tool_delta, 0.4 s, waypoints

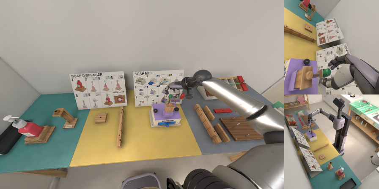R 176 417 398, 0 100 5, -75 -3 66, 36, tips 13 15 105, 20 64 106, 5 63 105, -9 34 55. Base. Head -12 46. Camera 683, 0 72 70, 100 0 0

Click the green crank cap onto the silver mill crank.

R509488448500500500524t500488500i500512500m500512500r500500500 B500500500
